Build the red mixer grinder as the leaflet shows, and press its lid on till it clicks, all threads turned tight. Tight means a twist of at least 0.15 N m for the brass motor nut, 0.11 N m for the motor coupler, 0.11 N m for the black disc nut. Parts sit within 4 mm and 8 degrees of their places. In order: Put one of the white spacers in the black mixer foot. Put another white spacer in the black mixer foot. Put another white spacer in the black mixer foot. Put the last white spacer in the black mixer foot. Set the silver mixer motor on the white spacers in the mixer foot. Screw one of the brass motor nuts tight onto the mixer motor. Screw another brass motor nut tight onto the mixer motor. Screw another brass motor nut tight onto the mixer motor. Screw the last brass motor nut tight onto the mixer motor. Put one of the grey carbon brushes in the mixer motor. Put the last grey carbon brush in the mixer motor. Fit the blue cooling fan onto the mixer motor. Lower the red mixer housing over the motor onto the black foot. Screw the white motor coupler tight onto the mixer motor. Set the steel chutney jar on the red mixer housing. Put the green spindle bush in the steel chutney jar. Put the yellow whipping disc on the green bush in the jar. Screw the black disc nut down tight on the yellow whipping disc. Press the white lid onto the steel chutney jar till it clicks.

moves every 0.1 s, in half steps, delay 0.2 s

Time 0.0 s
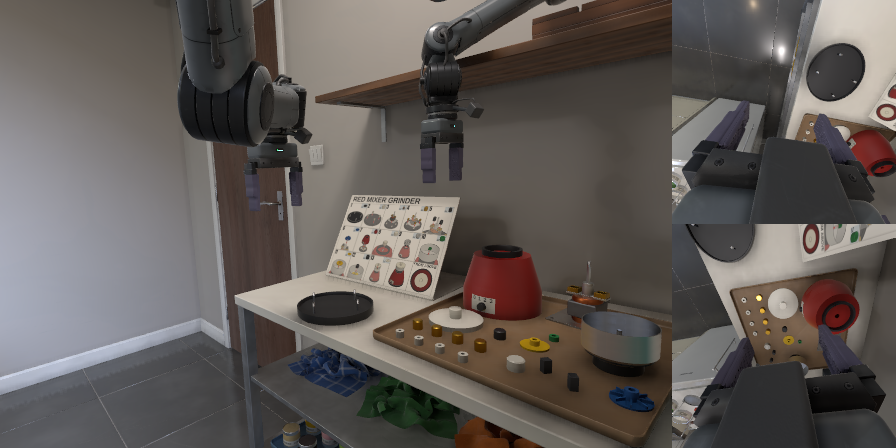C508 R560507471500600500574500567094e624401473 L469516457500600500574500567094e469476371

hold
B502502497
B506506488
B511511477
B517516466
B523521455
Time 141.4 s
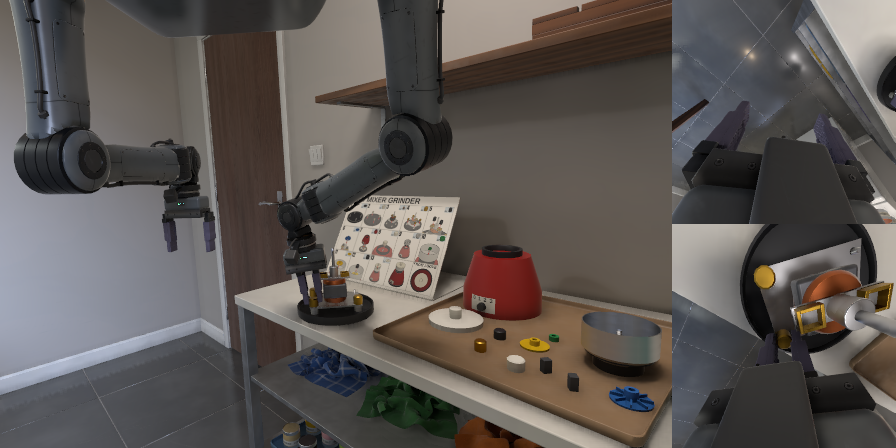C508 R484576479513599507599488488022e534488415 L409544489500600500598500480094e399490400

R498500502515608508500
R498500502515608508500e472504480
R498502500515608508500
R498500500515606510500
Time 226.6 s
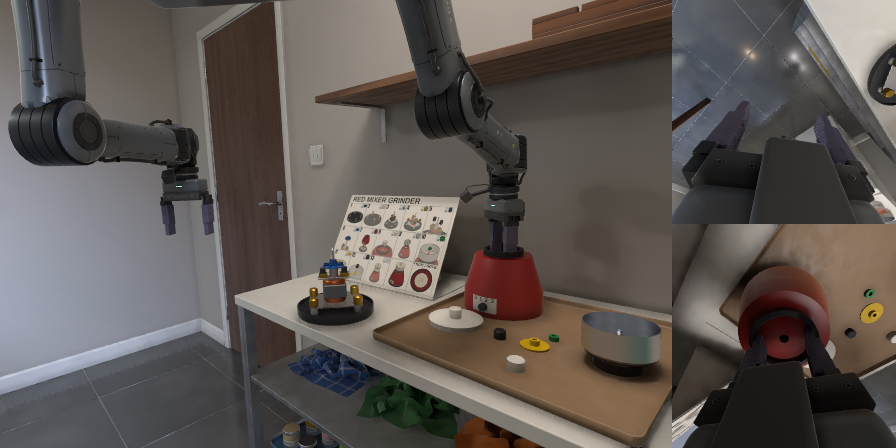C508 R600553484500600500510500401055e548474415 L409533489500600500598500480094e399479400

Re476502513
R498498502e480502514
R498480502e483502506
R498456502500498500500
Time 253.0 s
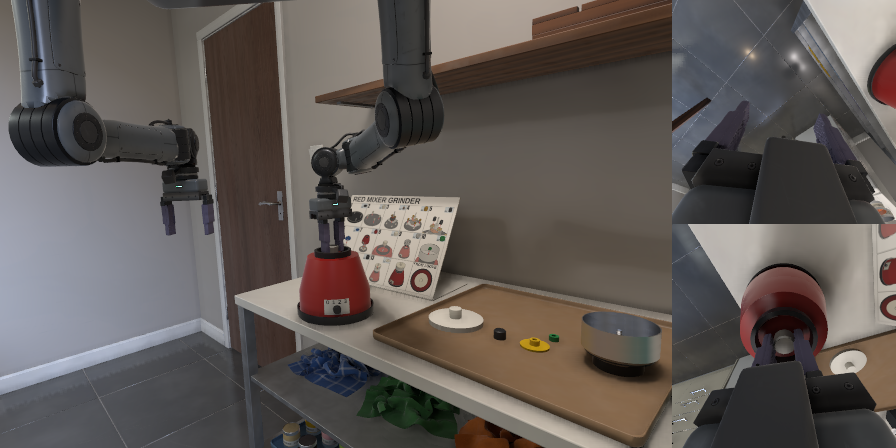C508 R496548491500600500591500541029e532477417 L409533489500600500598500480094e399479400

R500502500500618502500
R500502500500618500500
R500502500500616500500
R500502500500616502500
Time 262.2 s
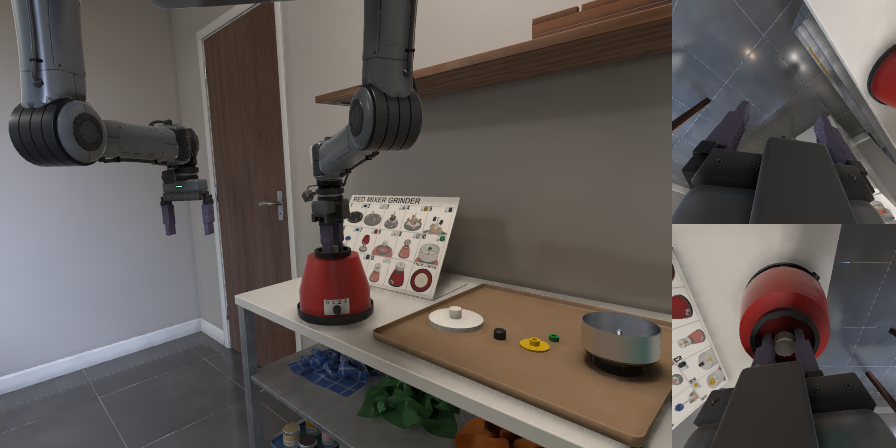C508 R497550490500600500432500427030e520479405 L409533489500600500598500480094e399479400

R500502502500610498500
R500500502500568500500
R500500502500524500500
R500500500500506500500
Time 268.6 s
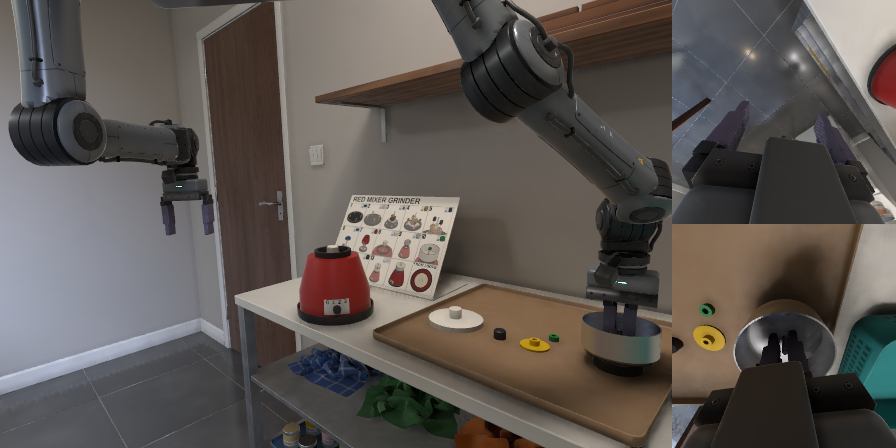C508 R617578408500600500577500437008e556470377 L409533489500600500598500480094e399479400

hold
hold
R500488500
R496474503500498500500
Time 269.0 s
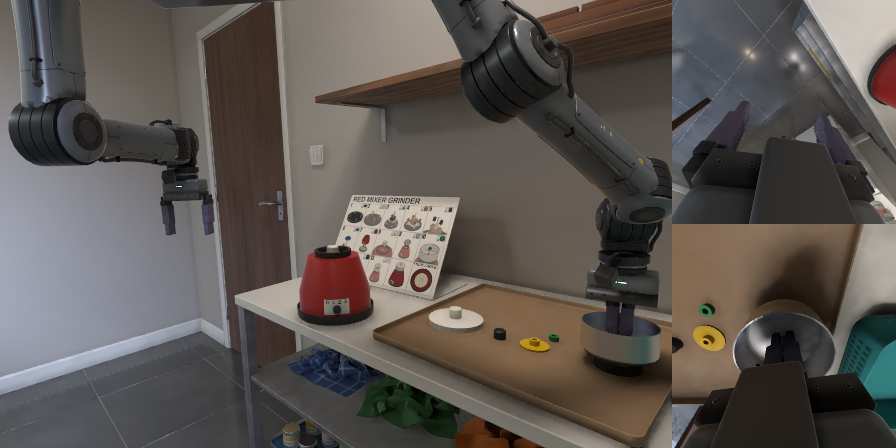C508 R617578408500600500577500437007e556470377 L409533489500600500598500480094e399479400

R473458519500494500500
R445448539500488500500
R423452553500484500500
R416458556500482500500
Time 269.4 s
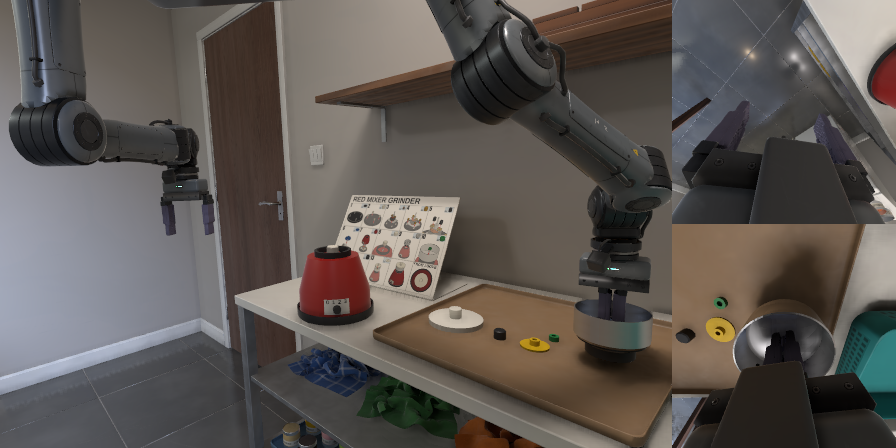C508 R613571411500600500579500439007e552471374 L409533489500600500598500480094e399479400

R414460559502480500500
R413462561502480500500
R414464560500482500500
R414464560500482502500
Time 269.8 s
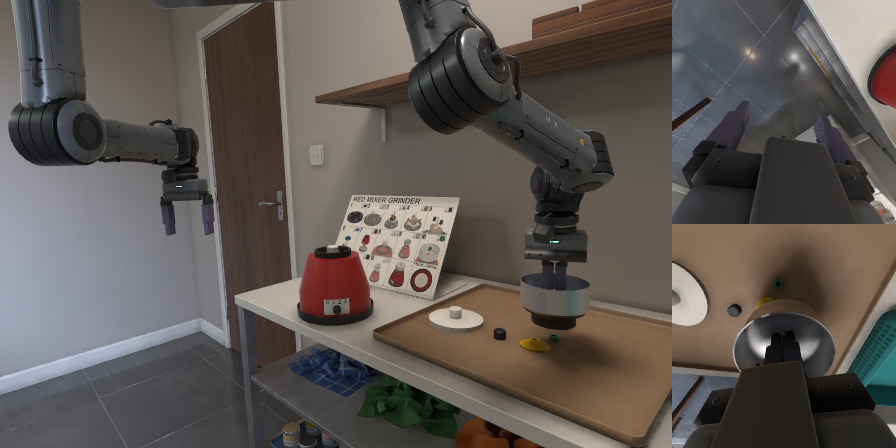C508 R594561423500600500587500451007e538474371 L409533489500600500598500480094e399479400

R411464561500480502500
R411466561500480500500
R414466560500482500500
R414466560500482500500
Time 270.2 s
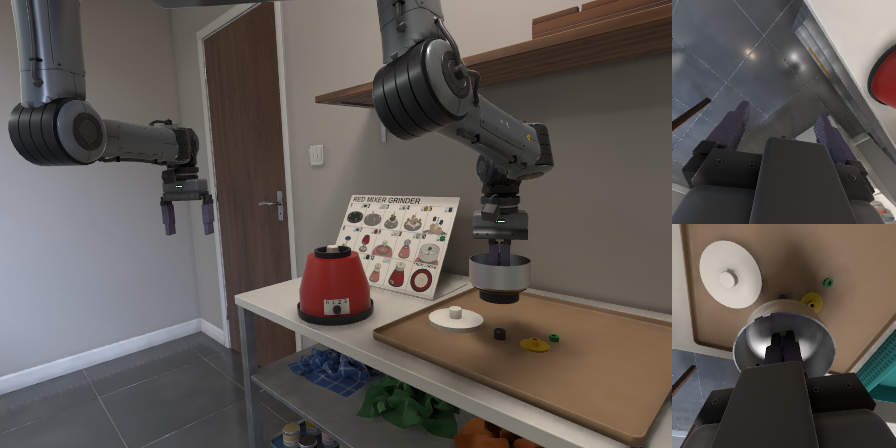C508 R575554437500600500593500464007e527475373 L409533489500600500598500480094e399479400

R411464563500480500500
R411464561500480502500
R411466561502482502500
R411466561500482500500
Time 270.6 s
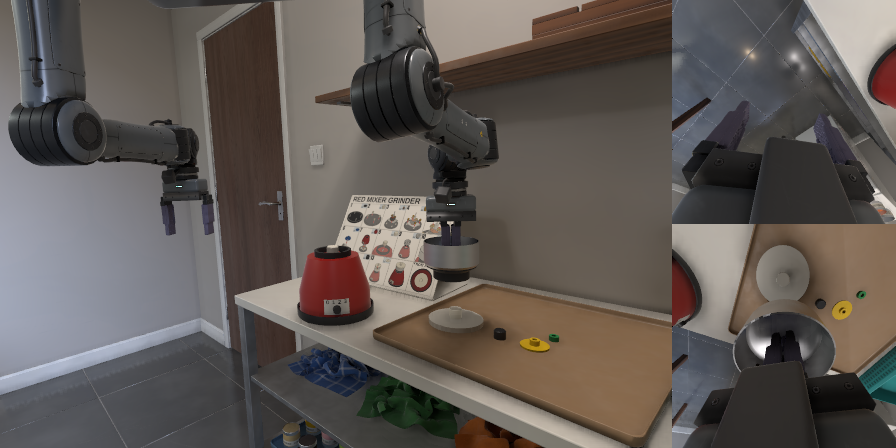C508 R556546450501600500598499478007e520476375 L409533489500600500598500480094e399479400

R414464560500480500500
R411466561500480502500
R411468561500482502500
R411470561500482500500e488506549
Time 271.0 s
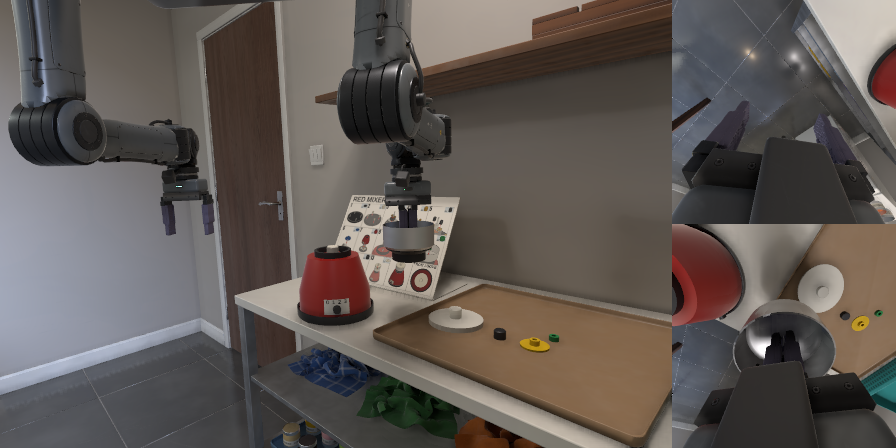C508 R536538463500600500600500493007e516477381 L409533489500600500598500480094e399479400

R411472561500480500500e489504553
R409476563500480500500e489502557
R407478563502480500500e490502561
R411484561502482502500e494498562
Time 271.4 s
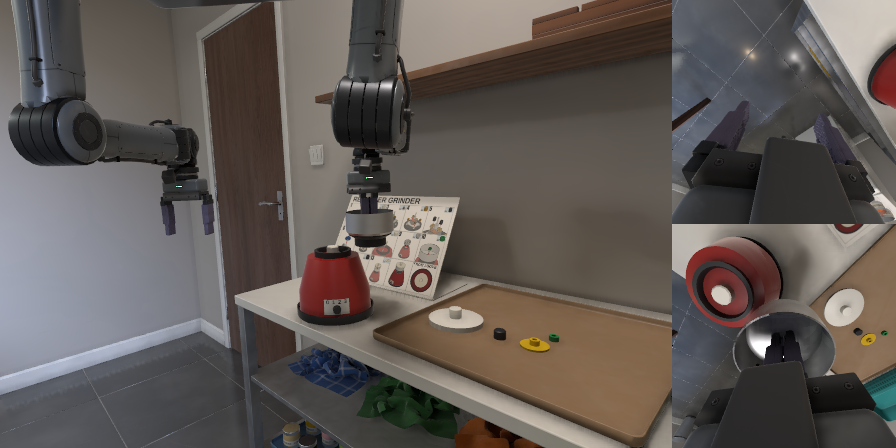C508 R514532479500600499600500509007e513478395 L409533489500600500598500480094e399479400

R427496549500484502500e501496555
R447506536500488500500e509498543
R476506517
R493500505
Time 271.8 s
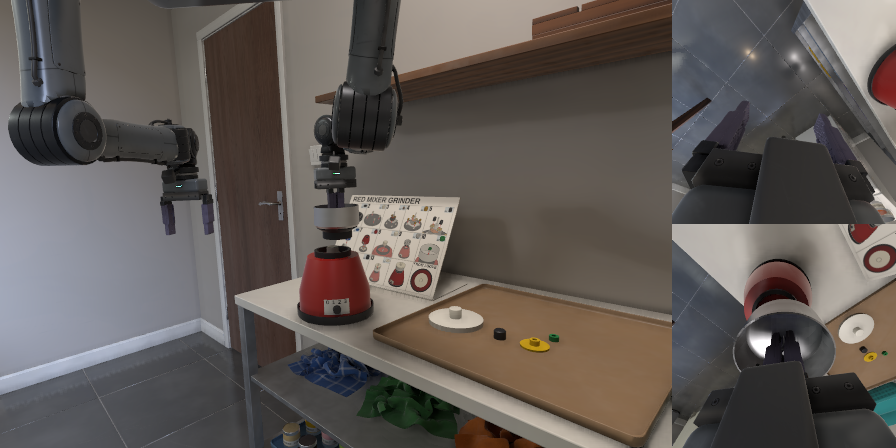C508 R499530489500600500598500521007e512478405 L409533490500600500598500480094e399479400

hold
hold
R500510502
R500520502
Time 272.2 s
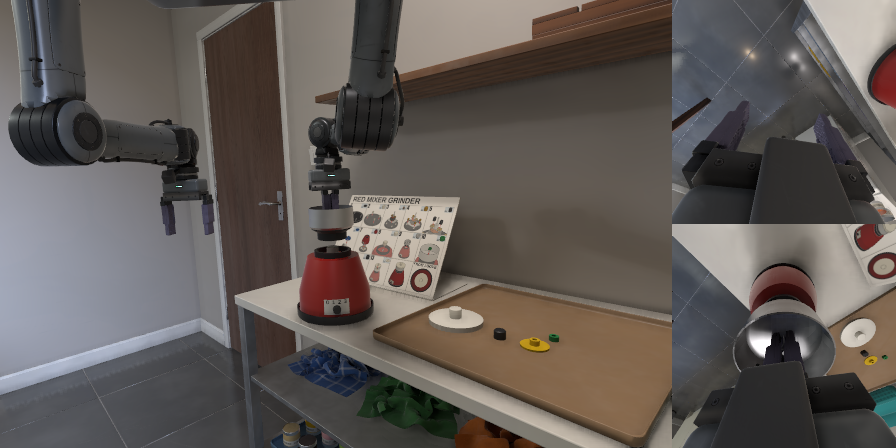C508 R497531490500600500598500522007e513478408 L409533489500600500598500480094e399479400

R500524500
R500526500
R500534500
R500538500
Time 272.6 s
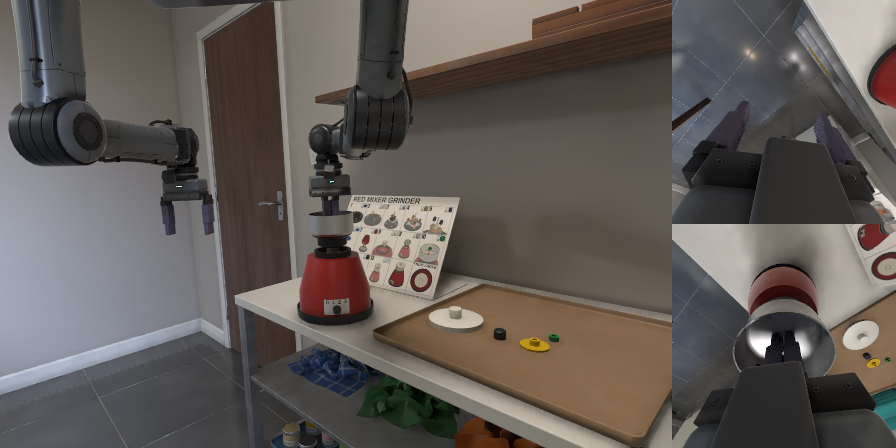C508 R496535490500600500598500522007e517478409 L409533489500600500598500480094e399479400

R500524500
R500506500
hold
hold
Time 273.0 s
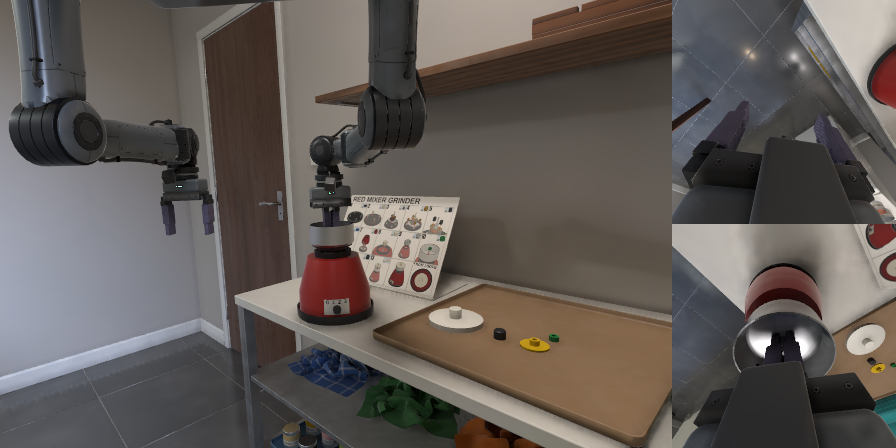C508 R496541490500600500598500522007e523478411 L409533489500600500598500480094e399479400

R500504498500500500510
R500504498500500500508
hold
hold
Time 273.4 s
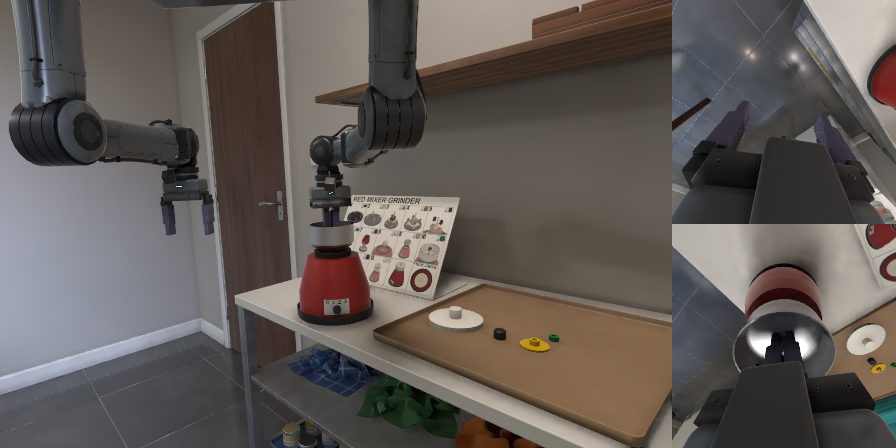C508 R496541490500600500598500522007e523478411 L409533489500600500598500480094e399479400

hold
hold
hold
hold
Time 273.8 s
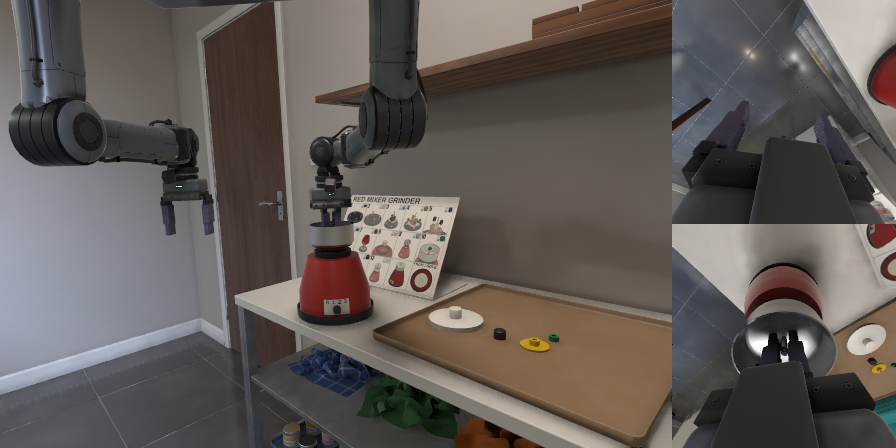C508 R496542490500600500598500522015e524478411 L409533489500600500598500480094e399479400

R500474502
R498450502
R498440500
R507442495500500500521
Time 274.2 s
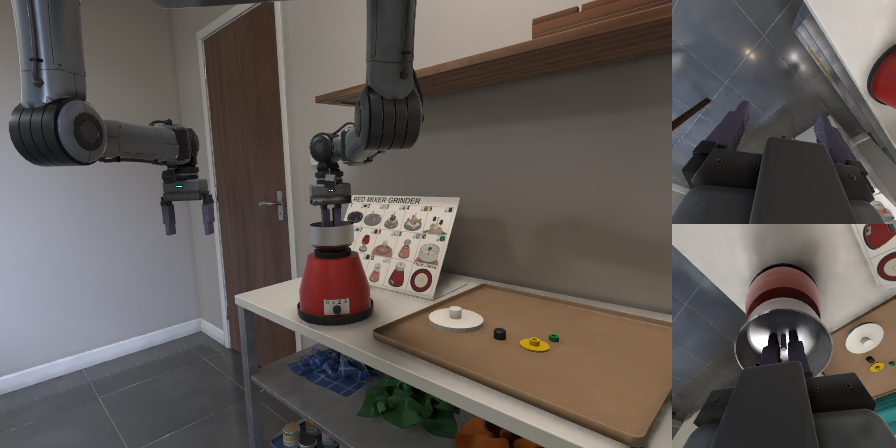C508 R497538491500600500598500522015e522478410 L409533489500600500598500480094e399479400

R535456482500504500500
R565476468500510500500
R586492457498512498500
R595500454498512498500e500502452
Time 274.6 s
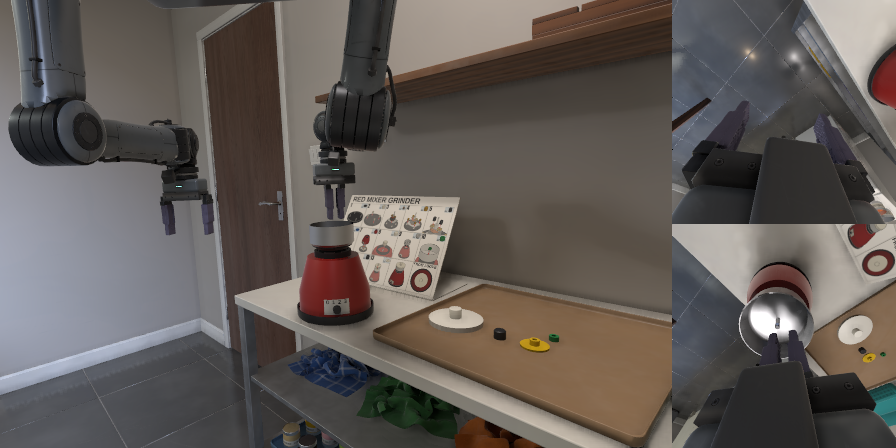C508 R504527487499600501598501518016e509478403 L409533490500600500598500480094e399479400

R597510454500512500500e511502449
R597518454500512500500e512500455
R592530455500512498500e517500464
R588540457500512498500e522500471
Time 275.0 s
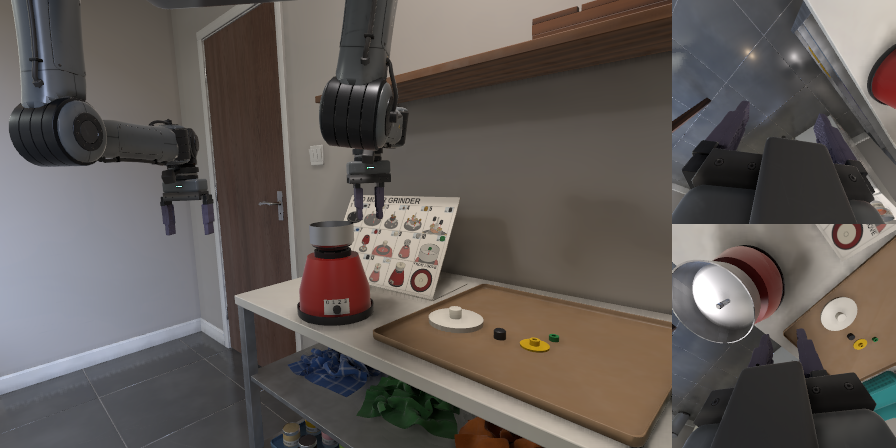C508 R522528478499600500599501510036e509478395 L409533489500600500598500480094e399479400

R586546457500512500500e528500473
R586550459500512500500e533500476
R586552459500512500500
R584552458500512500500
